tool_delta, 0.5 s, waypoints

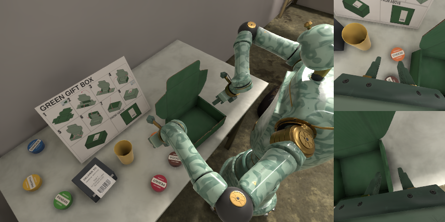R 260 801 698, -28 91 31, 74 0 67, 45. L -58 769 455, -36 84 41, 76 1 65, 45. Base. Camera 1835, -1 79 62, 100 1 0

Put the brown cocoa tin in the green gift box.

R500500500 L500500500 B499539476
